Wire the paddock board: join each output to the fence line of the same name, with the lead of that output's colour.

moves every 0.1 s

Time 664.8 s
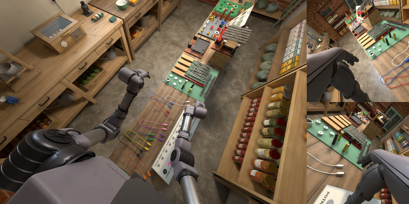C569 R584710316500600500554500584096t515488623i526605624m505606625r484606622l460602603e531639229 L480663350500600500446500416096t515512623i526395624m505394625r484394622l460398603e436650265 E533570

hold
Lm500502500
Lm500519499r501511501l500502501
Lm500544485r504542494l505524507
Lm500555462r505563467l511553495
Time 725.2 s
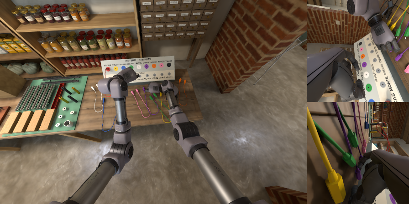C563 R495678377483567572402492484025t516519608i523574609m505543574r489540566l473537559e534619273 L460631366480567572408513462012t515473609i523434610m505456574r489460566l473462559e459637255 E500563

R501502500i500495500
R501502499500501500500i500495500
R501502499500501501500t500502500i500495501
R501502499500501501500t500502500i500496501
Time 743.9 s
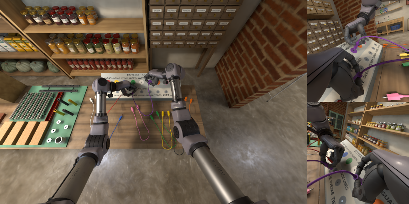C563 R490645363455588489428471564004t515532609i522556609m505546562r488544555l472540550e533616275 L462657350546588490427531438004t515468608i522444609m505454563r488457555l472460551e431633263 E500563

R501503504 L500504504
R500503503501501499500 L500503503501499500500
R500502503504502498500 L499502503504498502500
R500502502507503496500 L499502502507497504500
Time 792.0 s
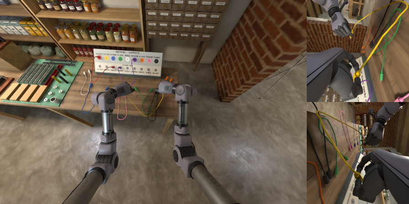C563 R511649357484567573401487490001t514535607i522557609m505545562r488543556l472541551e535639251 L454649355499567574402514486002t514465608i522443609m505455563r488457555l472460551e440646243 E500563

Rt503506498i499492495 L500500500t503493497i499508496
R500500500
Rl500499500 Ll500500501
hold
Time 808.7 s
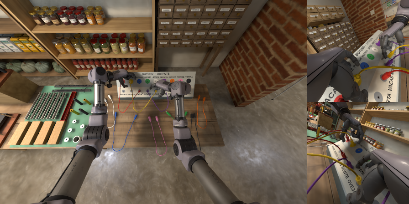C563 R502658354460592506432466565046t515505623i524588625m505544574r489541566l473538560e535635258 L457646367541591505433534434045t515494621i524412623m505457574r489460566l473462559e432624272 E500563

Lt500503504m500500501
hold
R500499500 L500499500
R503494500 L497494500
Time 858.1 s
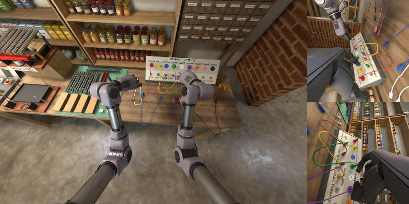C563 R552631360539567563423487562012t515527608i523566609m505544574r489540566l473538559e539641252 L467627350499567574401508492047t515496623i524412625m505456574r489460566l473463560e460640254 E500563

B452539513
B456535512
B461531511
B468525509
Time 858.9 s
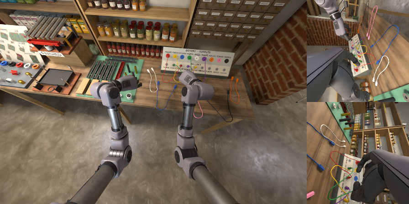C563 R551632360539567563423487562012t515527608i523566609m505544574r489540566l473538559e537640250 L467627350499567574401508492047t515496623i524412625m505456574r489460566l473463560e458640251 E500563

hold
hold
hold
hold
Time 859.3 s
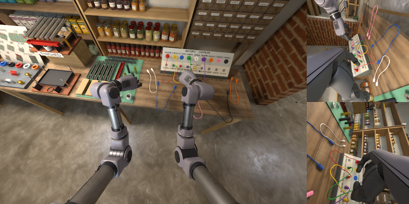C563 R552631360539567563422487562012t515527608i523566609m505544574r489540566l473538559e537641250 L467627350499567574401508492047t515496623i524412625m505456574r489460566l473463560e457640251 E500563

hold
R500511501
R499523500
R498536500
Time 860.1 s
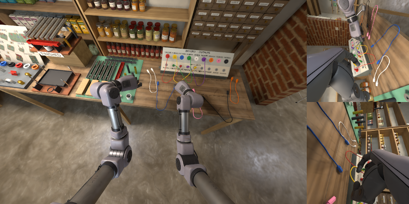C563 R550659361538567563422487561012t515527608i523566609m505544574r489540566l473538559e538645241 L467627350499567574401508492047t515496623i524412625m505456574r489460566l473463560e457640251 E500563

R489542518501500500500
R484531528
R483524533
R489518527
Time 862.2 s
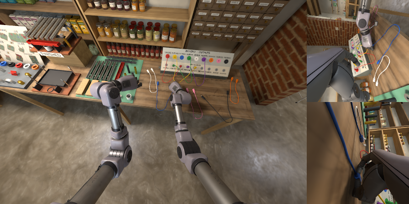C563 R544678378537567565421486560003t515533607i522558608m505544572r489540564l473538557e540638254 L467627350499567574401508492047t515496623i524412625m505456574r489460566l473463560e457640251 E500563

R498484490m500500497r500500497l500500498
R502479482t504515493i499486492m500500497r500500497l500500498
R507478475499499500500t504509497i499491496m500500497l500500498
R513481473498495503500t504508497i499492496m500500497r500500497l500500498
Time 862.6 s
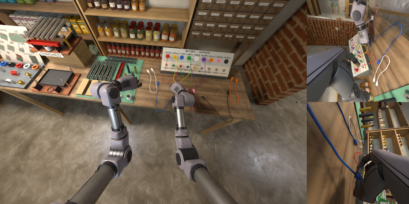C563 R546670369536568565420486559002t514534607i522557609m505544569r489540560l473538555e538642247 L467627350499567574401508492047t515496623i524412625m505456574r489460566l473463560e457640251 E500563

R515484478498490507500t504511495i499490494m500500497l500501498
R512487486497487509500t504513494i499488493m500500497r500501497l500501498
R508491494496485510500t504515493i499486492m500500497l500501498
R506494500497484511500t504517491i499485490m500500497r500501498l500501498
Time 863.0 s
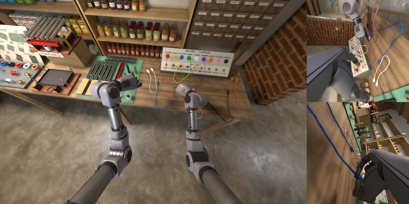C563 R549665364514573566413477543001t514534608i522557609m505544565r488541557l473539552e551645244 L467627350499567574401508492047t515496623i524412625m505456574r489460566l473463560e457640251 E500563

R505495502497484511500t505519490i499483489m500501498r500501498
R505496503496484511500i499483488r500501499l500501499
R505496503496484511500t505520490i498481488m500501499r500501499
R505496503497485510500
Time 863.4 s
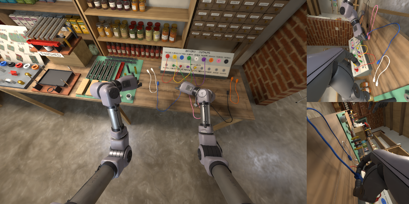C563 R550664364487577563409465524001t513535608i522557610m505545563r488543556l472540551e566641250 L467627350499567574401508492047t515496623i524412625m505456574r489460566l473463560e457640251 E500563

R504496503497488508500
R503498502498493505500t506518490i499483488
Rt506516492i499484489
R500500499t505511495i499489493m500500499r500501499l500501499
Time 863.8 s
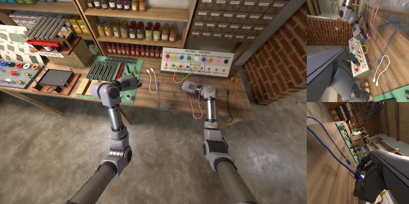C563 R550663365477577560410460517001t513535608i522557610m505545562r488543555l472540551e571636255 L467627350499567574401508492047t515496623i524412625m505456574r489460566l473463560e457640251 E500563

Rt505509496i499491494r500501500
hold
hold
hold
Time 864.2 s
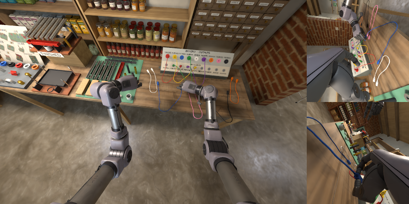C563 R550663365477577560410460517002t515534608i522557610m505545562r488544555l472541550e571636255 L467627350499567574401508492047t515496623i524412625m505456574r489460566l473463560e457640251 E500563

hold
R498500500 B501499500
R496500499 B502497499
R494500498 B503496498
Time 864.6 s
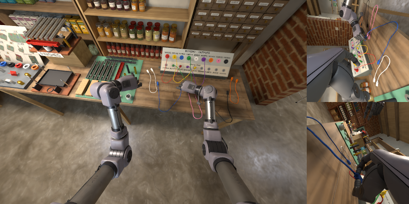C563 R549663364477577560410460517002t515534608i522557610m505545562r488544555l472541550e570636255 L467627350499567574401508492047t515496623i524412625m505456574r489460566l473463560e457640251 E500563

R491500497500499500500 B504494497
R488500496 B505492496
R486500496500499500500 B506490496
R485499495 B507489496
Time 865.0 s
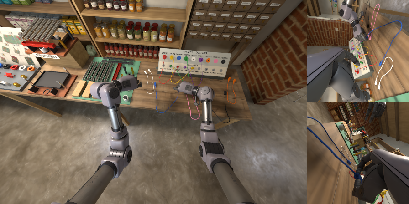C563 R544663363476577559410460516002t515534608i522557610m505545562r488544555l472541550e567638253 L467627350499567574401508492047t515496623i524412625m505456574r489460566l473463560e457640251 E500563

R483500494500499500500 B507488495
R480500493 B508488494
R481500493500499500500 B509487494
R480500494500498500500 B509487495
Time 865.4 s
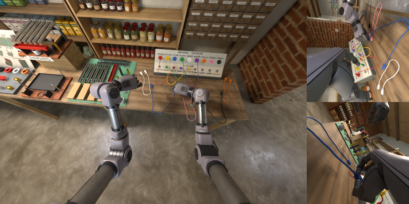C563 R535663360476577559409460514002t515534608i522557610m505545562r488544555l472541550e561641251 L467627350499567574401508492047t515496623i524412625m505456574r489460566l473463560e457640250 E500563

R482500494 B508487495
R481500493500499501500 B508487494
R482500493 B508488494
R485499494500499500500 B507489495
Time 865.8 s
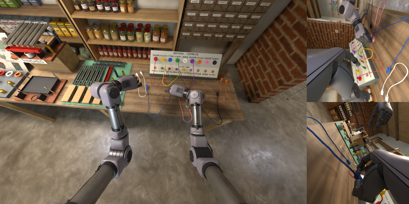C563 R528663357474577559409460513002t515534608i522557610m505545562r488544555l472541550e555643249 L467627350499567574401508492047t515496623i524412625m505456574r489460566l473463560e457640251 E500563

R486500495 B506491496
R488501495500499500500 B505492497
R490500496 B504494498
R493500498 B503495498
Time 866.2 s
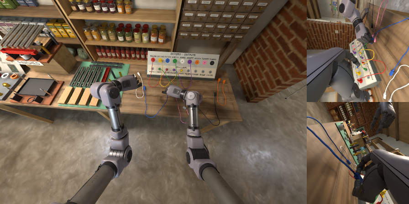C563 R523663355474577559409460512002t515534608i522557610m505545562r488544555l472541550e551643247 L467627350499567574401508492047t515496623i524412625m505456574r489460566l473463560e457640251 E500563

R496500499
hold
hold
hold
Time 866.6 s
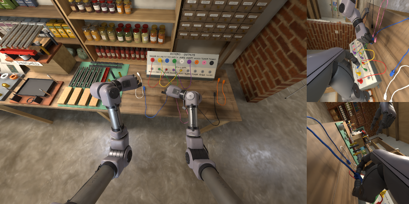C563 R522663355474577559409460512002t515534608i522557610m505545562r488544555l472541550e551644247 L467627350499567574401508492047t515496623i524412625m505456574r489460566l473463560e458640251 E500563

hold
hold
B500493499
B499482498
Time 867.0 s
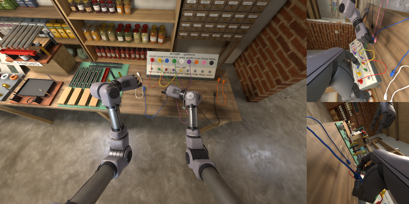C563 R522663355474577559409460512002t515534608i522557610m505545562r488544555l472541550e550644247 L467627350499567574401508492047t515496623i524412625m505456574r489460566l473463560e457640251 E500563

B499475497
B499477497
hold
hold
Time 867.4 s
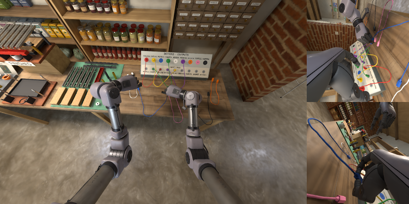C563 R523663355474577559409460512002t515534608i522557610m505545562r488544555l472541550e550644247 L467627350499567574401508492047t515496623i524412625m505456574r489460566l473463560e457640251 E500563

hold
hold
hold
hold
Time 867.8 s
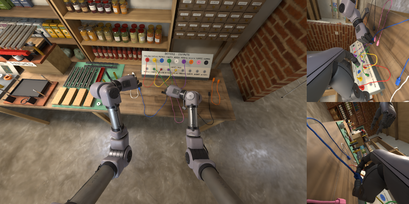C563 R522663355474577559409460512002t515534608i522557610m505545562r488544555l472541550e550644247 L467627350499567574401508492047t515496623i524412625m505456574r489460566l473463560e457640251 E500563

hold
hold
hold
L499509502500498500500t500498498i500502497
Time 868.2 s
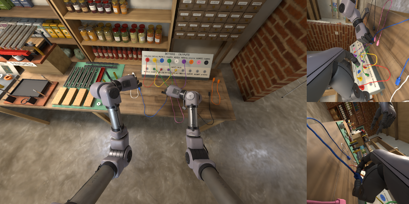C563 R522663355474577559409460512002t515534608i522557610m505545562r488544555l472541550e551644247 L467627350499567574401508491047t515496623i524412625m505456574r489460566l473463560e457640251 E500563

L496520504500497499500t500495492i500506492
L494532505500495498500t500492488i499508488
L493540507500493498500t500490487i499509488
L493544508501492499500t500492494i500505496
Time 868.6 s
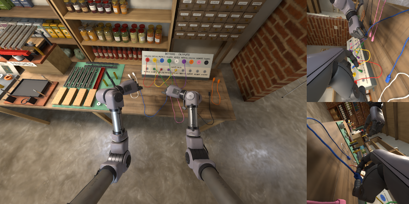C563 R522663355474577559409460512002t515534608i522557610m505545562r488544555l472541550e551644247 L464642353495567574402511483031t515485610i524423611m505456574r489460566l473463560e456643246 E500563

L493545509501492499500t500494500i499505499m500500499r500500499l500500499
L494546511501492498500t500500499i500500499m500500501r500501500l500500499
L497543514500493498500t500499498i500501497l500499500
L506537522500495499500i500501498m500500501r500500501l500500501
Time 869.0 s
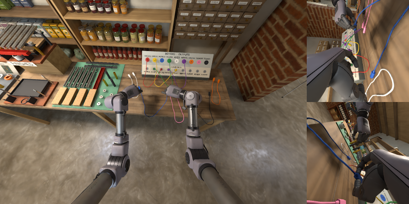C563 R522663355474577559409460512002t515534608i522557610m505545562r488544555l472541550e551644247 L462661358488567573405513472027t515482609i523425610m505456575r489460566l473462559e455646241 E500563

L515530529501496500500i499505498
L521522533501498500500t501491498i499511497m500500497r500499498l500500498
L522517533t500499500i500500501m500500499r500500499l500500499
L516515526m500500501r500500501
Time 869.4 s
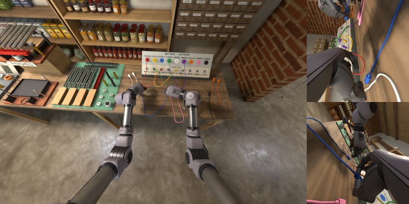C563 R522663355474577559409460512002t515534608i522557610m505545562r488544555l472541550e551644247 L470671372487567573405513470020t516478608i523430609m505456573r489460565l473462559e458641250 E500563

L508516518r500500501l500500501
L502516511i500498500m500500501
L500513508
L500508504
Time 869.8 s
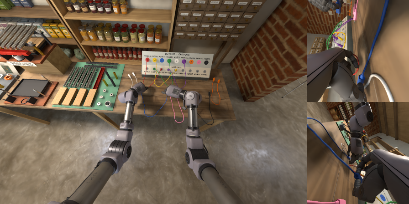C563 R522663355474577559409460512002t515534608i522557610m505545562r488544555l472541550e551644247 L471678376486567573405513470024t515481608i523427610m505456575r489460566l473462559e457637256 E500563

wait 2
L500500500
hold
Lt500497500i500502500
L501500500500499500500t500494500i499505500
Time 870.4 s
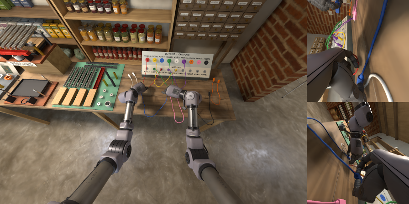C563 R522663355474577559409460512002t515534608i522557610m505545562r488544555l472541550e551644247 L471678376487567573405513470023t515480608i523427610m505456575r489460566l473462559e457637256 E500563

L503500501500498500500
L504501501500498500500i499505500
L503501501i499505500
L502502500i499505500
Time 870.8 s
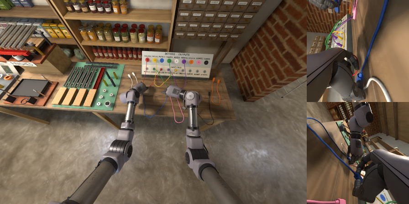C563 R522663355474577559409460512002t515534608i522557610m505545562r488544555l472541550e551644247 L473678377485567573406513468015t515475608i523434610m505456575r489460566l473462559e458636256 E500563

L502502500t500504500i499505500
L502502500i499505500
L501502500i499505500
L500502500i500505500
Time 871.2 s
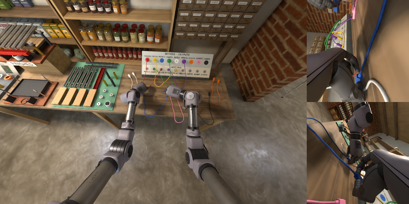C563 R522663355474577559409460512002t515534608i522557610m505545562r488544555l472541550e551644247 L473679377485567573406513468014t515477608i522440610m505456575r489460566l473462559e459636256 E500563

Li500505500
Li500505500
Li500505500
Li500505500
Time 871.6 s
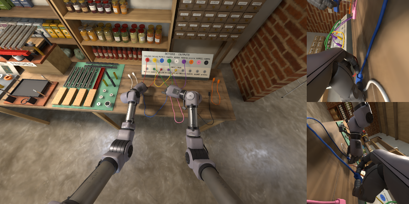C563 R522663355474577559409460512002t515534608i522557610m505545562r488544555l472541550e551644247 L473679377485567573406513468012t515478608i521446610m505456575r489460566l473462559e459636256 E500563

L499501498i500505499
L499494495i500505499
L499486490i500505499
L494481484t501495499i500503498m500500499
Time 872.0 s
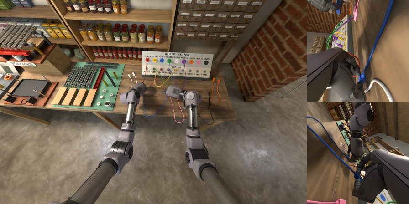C563 R522663355474577559409460512002t515534608i522557610m505545562r488544555l472541550e551644247 L473676375485567573406513468009t515478608i521452609m505456575r489460566l473462559e459638254 E500563

L488480478t501486496i499509493m500500497r500500497l500500498
L481481472499500499500t500499500i500501500m500500499r500501500l500500501
L479481469497500497500t499500501i500495503m500500501r500500501l500500501
L486478472492500494500t500500502l500500501
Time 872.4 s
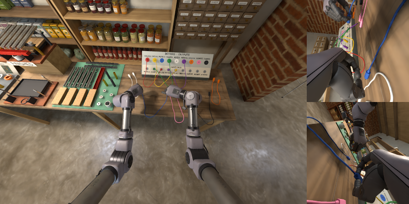C563 R522663355474577558409460512002t515534608i522557610m505545562r488544555l472541550e551643247 L466667363486568572406515468003t515473608i521454607m505456573r489460566l473462560e458644244 E500563

R500499500 L495474477488500491500t500496501
R499494500497501501500 L503472483486499489500t500494500
R497488499494503502500 L508475488485499489500t500492500
R495481498490504504500 L510477491485500489500t500492500
